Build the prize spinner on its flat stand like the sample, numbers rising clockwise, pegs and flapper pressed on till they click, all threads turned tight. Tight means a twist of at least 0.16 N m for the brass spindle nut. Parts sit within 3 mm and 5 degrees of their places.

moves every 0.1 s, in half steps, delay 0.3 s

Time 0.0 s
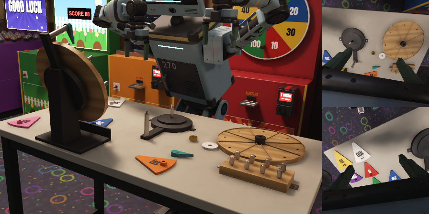C516 R472556636501600500574499432110e427514696 L553533565501600500574500433110e615498606

hold
L502500499
L508500495498498501500
L520500487498496501500
L532502479498494504500e518510505
L544502472496492505500e526514507
L555504464494490506500e533520507
L566510459494490506500e536526508
L577518457496488505500e539534508
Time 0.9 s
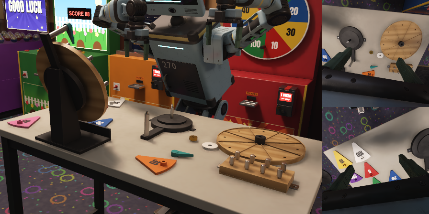C516 R472556636501600500574499432110e427514696 L557533563499600499576500435110e617500607

L581526456496488505500e540542507
L586536456496488505500e542548506
L587546457499488506500e538554504
L582554458499490506500e534558501
L575566461499492503500e528564496
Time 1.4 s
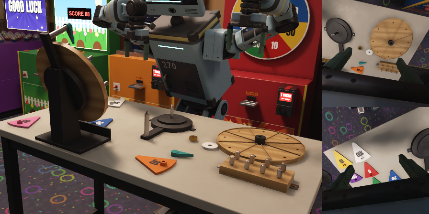C516 R472556636501600500574499432110e427514696 L576537552493600495582502443110e628508609

L565574464501494502500e522564493
L555582467503496501500e514568488
L540584467504500499500e502568482
L525586469506504498500e494562480
L511584473505506497500e490560478
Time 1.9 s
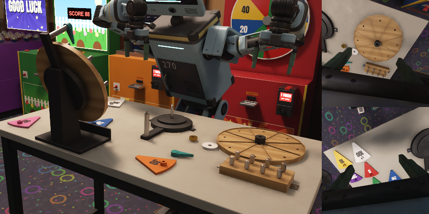C516 R472556636501600500574499432110e427514696 L597553541489599494586506450110e637525609

L500576474504508495500e483554478
L489568476503510493500
L483560478503512493500
L477550477501512494500e473534477
L474542479500512493500e473520477
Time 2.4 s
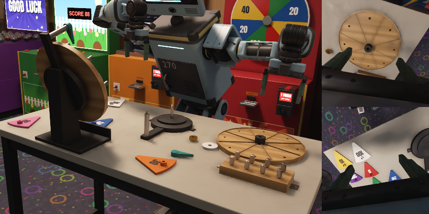C516 R472556636501600500574499432110e427514696 L603576533490599498584508446110e635542603

L474532481499512491500e472518480
L476526485500512493500e474518481
L480518487499510496500e481506486
L486512490499506496500
L491506494498504497500
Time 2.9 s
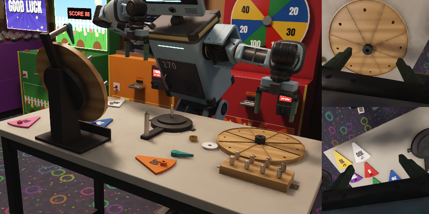C516 R472557636501600500574500432110e427514696 L597589527497600500578503437110e627551596

L495502496499502498500
L497502499
hold
L500500500
hold
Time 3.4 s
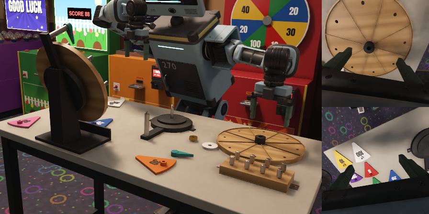C516 R472556636501600500574499432110e427514696 L593592524500600500574500433110e623552594

L497502502500500500460
L486508507500500500460
L480518510500500500460
L485532510500500500469
L493540504
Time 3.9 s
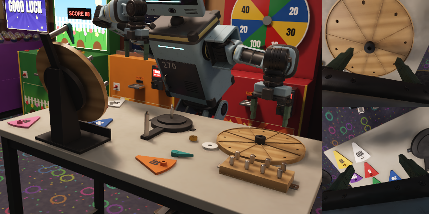C516 R472556636501600500574499432110e427514696 L592592525500600500574500433096e623553594

L498532501
L498518501
hold
L500502500
hold
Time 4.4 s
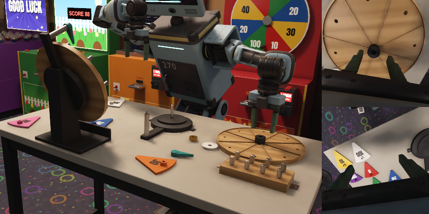C516 R472556635501600500574499432110e427514696 L589600526500600500574500433058e624554595

hold
L496512498
L492526498
L493534500
L497532499
L500528500
L500524500500500500460
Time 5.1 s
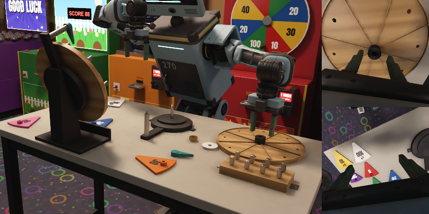C516 R472556636501600500574499432110e427514696 L588604526500600500574500433058e624555594

L500514500500500500460
L500504500500500500460
L500500500500500500462
hold
hold
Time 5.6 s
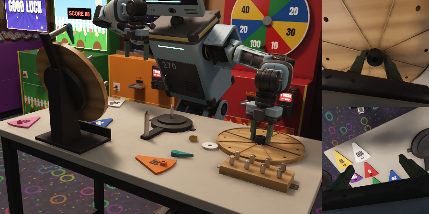C516 R472556636501600500574499432110e427514696 L588611526500600500574500433038e624556595

L500496500
L498476501
L495448503500502500500
L482416512500504500500
L463398524500504500500
L436408542500506500500
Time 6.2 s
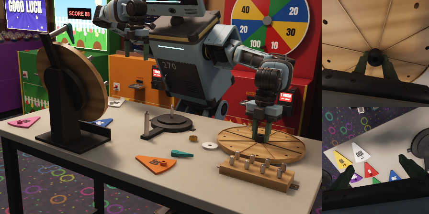C516 R472556635501600500574500432110e427514696 L588608526500600500574500433033e624556595

L413430557500506500500
L397456565500506500500
L390474570501506502500e466508481
L387486572501508502500e461508480
L387488572501508502500e457498478
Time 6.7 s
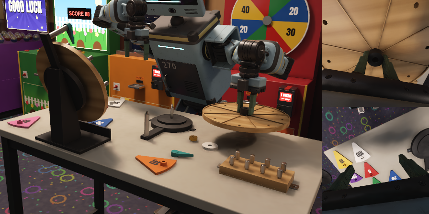C516 R472556635501600500574500432110e427514696 L572586537501600500571499429033e621554592

L388490573501508502500e448492475
L390490572e446484476
L387490572500506500500e436478475
L388490571500508500500e426470474
L395494566501508502500e426472479
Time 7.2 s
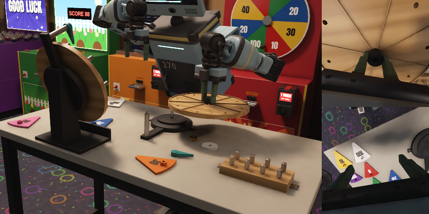C516 R472556635501600500574500432110e427514696 L542583556500600500566500425033e610555587

L411498558501506502500e431480486
L438506541e454484492
L465516523e473494496
L487512509e492502498
L497502502500502500500
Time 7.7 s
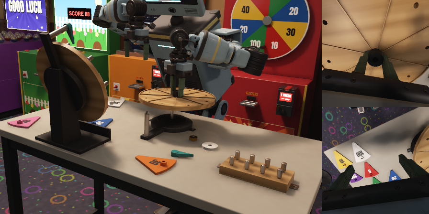C516 R472556635501600500574500432110e427514696 L515582573500600500562500422033e591548581

hold
hold
hold
L501502502500502500500
L503506501500506500500
L503508501500508500500
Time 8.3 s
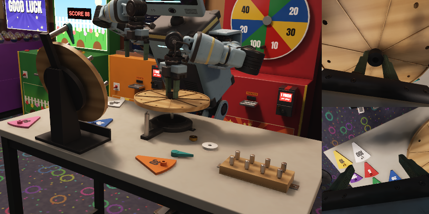C516 R472556635501600500574499432110e427514696 L512585575500600500562500421033e587548580

L501508502500506500500
L501508502500504500500
L501506502
L501506502500502500500
L501508502
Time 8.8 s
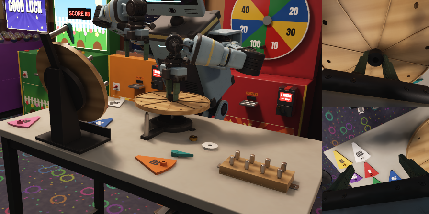C516 R472556635501600500574500432110e427514696 L513588575500600500557500418033e588549580

L501510502
L500508500
L500506500
L500508500
L500508500
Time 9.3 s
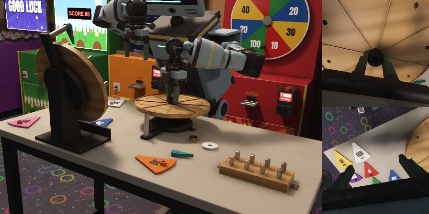C516 R472556635501600500574500432110e427514696 L513591576501600500556500417033e588550580

hold
hold
hold
L501510502
L500522500
L500528500
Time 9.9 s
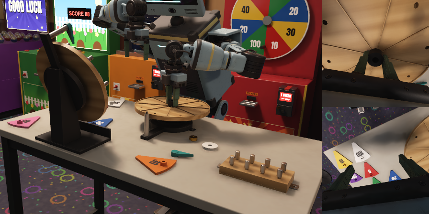C516 R472556635501600500574500432110e427514696 L513593575500600500556500417033e589551580

L498526501
L501524502499500498500
L500518500
L500514500
L500510500
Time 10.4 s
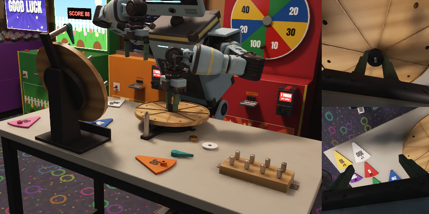C516 R472556635501600500574500432110e427514696 L513599576501600500556500417033e589554581

hold
hold
hold
L500496500500500500500
hold
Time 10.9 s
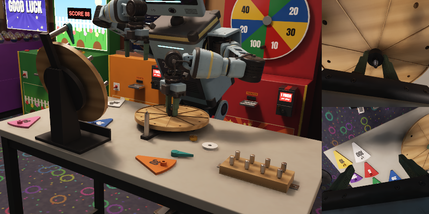C516 R472556636501600500574499432110e427514696 L513603576501600500556500417033e589555581

hold
hold
L500500500500500500519
hold
hold
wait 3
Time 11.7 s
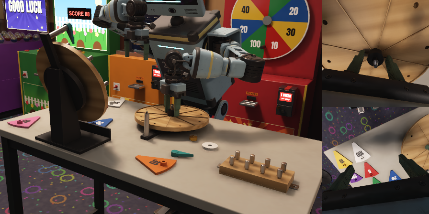C516 R472556636501600500574499432110e427514696 L513603575501600500556500417052e589555581

L500494500
L501476502
L509458503
L534448509
L562444514
L589448518
L602452521
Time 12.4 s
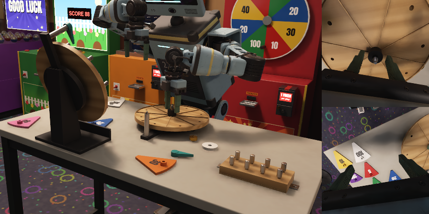C516 R472556636501600500574499432110e427514696 L513599576501600500556500417052e590554581

L605456522
L601458522
L590462520
L572470515
L550478510
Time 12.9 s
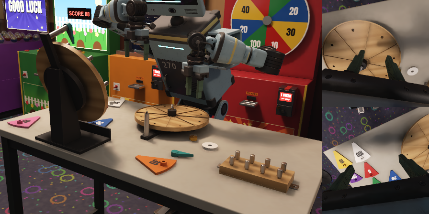C516 R472556636501600500574499432110e427514696 L537584581500600500556500417052e611548587

L530488506
hold
L503498501
hold
hold
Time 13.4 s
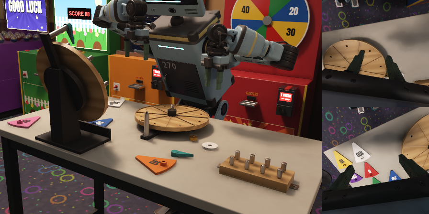C516 R472556636501600500574499432110e427514696 L554577585501600500556500417052e627545596

B501500502
B505502511
B512504524
B520507538
B526509550
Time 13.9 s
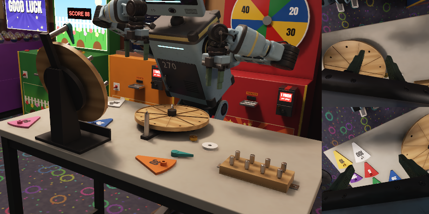C516 R472556636501600500574499432110e427514696 L555577585501600500556500417052e627545596

B531511560
B534513567
B536514571
B537514572
B536513570
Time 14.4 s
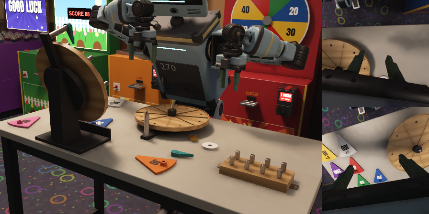C516 R482556614501600500583499445110e428514667 L571577577501600500569500427052e641545600

B533512566
B529511558
B524509548
B519507536
B512504523
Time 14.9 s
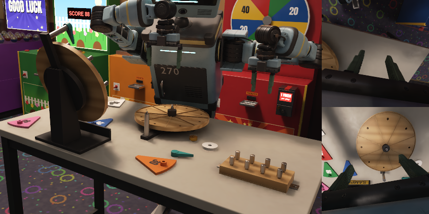C516 R505557582501600501595500469110e439514618 L601577570501600501585500448052e662545610

B505501510
hold
hold
hold
hold
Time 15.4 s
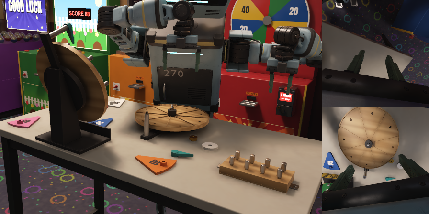C516 R519557569500600501598500481110e449514598 L615577569500600501591500459052e671545617

R481508500500502500460
R457516504498502501460
R431526507498504501460
R413534509498506501460
R400542511498506501464e409524536
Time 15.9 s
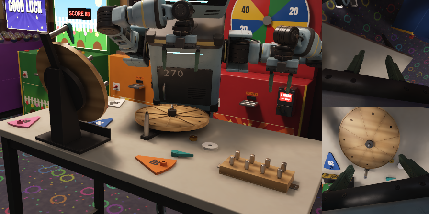C516 R518557570501600501598500481110e447514598 L615577569501600501591500459052e671545617

R392544511497506502500
R388544511497508502500
R388544511497508502500
R390544510497508502500e417532566
R390544510498508501500e426530570
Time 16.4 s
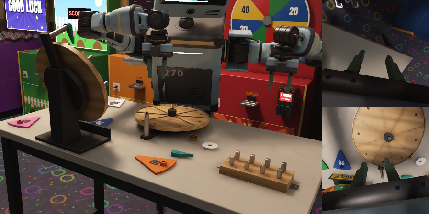C516 R493567573499600498597500475040e425521606 L615577569500600501591500459052e671545617

R388542511498508501500e431536574
R388544511497506502500e439536575
R388546511497506502500e446536578
R391544512497508502500e453530581
R389544513497508502500
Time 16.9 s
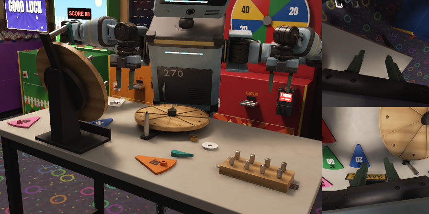C516 R462579576498600495595500468040e403531625 L615577569500600501591500459052e671545617

R388542511497508502500
R388546511497508502500
R392544511497506502500
R401538510497506502500
R417532509497506502500
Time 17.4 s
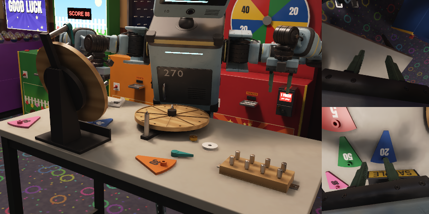C516 R431592579497600492592500461040e390540647 L615577569500600501591500459052e671545617

R441524505
R462516504498502501500
R482506502
R496502501500502500500
hold
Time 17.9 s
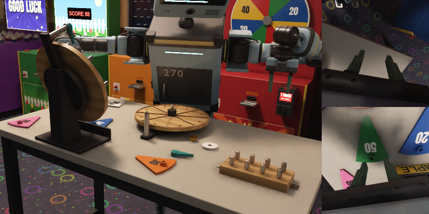C516 R407601582495599490590500457040e387545660 L615577569501600501591500459052e671545617

hold
R503514501
R504528499
R503534498
R501532497e499498496
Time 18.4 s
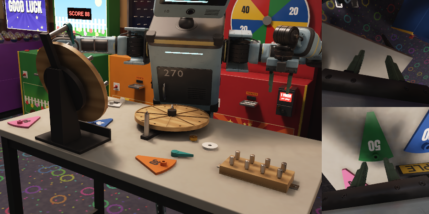C516 R405603582495599489590500456040e387545661 L615577569501600501591500459052e671545617

R499528498
R499522498500500500460
R499514498
hold
R500500500
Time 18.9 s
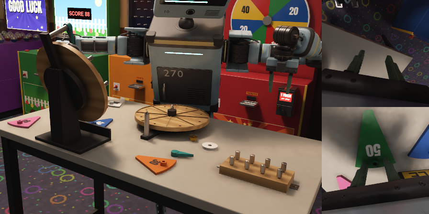C516 R405611582495599489590500456040e387546660 L615577569501600501591500459052e671545617

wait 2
R501498502
R506482501499508498500
R518464502501520497500
R548460507501538494500
R580466512500554493500
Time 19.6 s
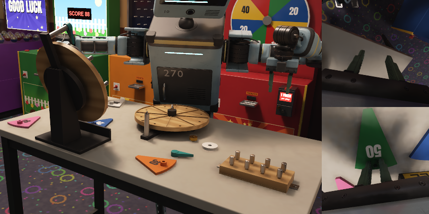C516 R405612582495599490590500456019e387546660 L615577569501600501591500459052e671545617

R599470516502566492500
R607474518503572491500
R610476519503574491500e512484449
R611478520502574492500e516482444
R611476520503574493500e521484436
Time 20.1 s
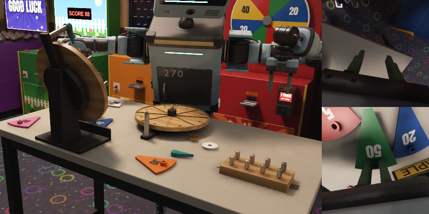C516 R421603584496600492565496424019e388544656 L615577569501600501591500459052e671545617

R610476519503574493500e528478429
R610476519505574492500
R613476519505576492500
R611476520504574495500
R610476519505574497500e562468416 Le500502500
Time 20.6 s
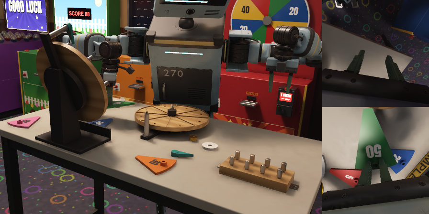C516 R451596589498600497501497400019e393540639 L615577569501600501591500459052e671545617

R610476519505574497500e570464421
R610476519505576497500e576464426
R610476519506576498500e588462430
R610476519506574498500e591462438
R611478520506574498500e596464446
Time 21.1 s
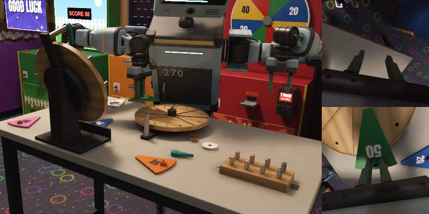C516 R482590595501600502436502423019e409532617 L615577569501600501591500459052e671545617

R611484520507574500500e599462454
R610502519508574502500
R605520518508572502500
R578544513506566501500
R549560509506556501500
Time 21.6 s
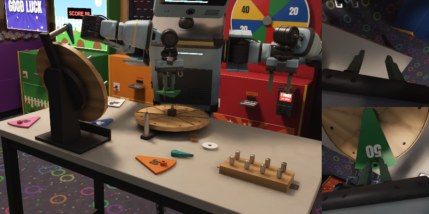C516 R512584600503600507401504483019e435521600 L615577569501600501591500459052e671545617

R522554505504540499500
R507538500503526501500
R503520501501514502500
hold
hold
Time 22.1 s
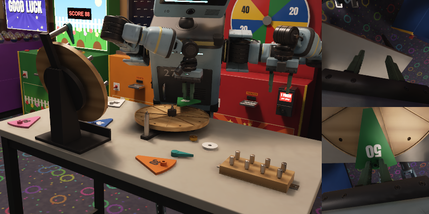C516 R531594603505599511407501535019e454523593 L615577569501600501591500459052e671545617

hold
hold
hold
R494502494506502494500
R488506489511504491500
R490510492508502495500
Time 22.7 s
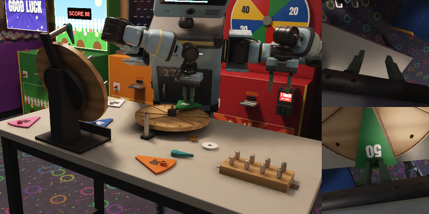C516 R531597603505599511410500544019e455524593 L615577569501600501591500459052e671545617

R498512497
R501510497498500501500
R498506497497500502500
R495504496497500502500
R497502495
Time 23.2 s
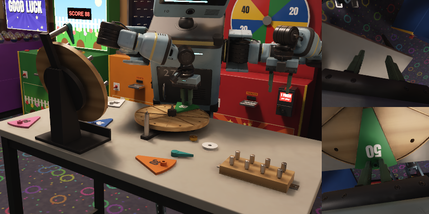C516 R529599601510598516411501545019e450528593 L615577569501600501591500459052e671545617

R498504497497500502500
R499506498495500503500
R500506500495500503500
R501508502
hold
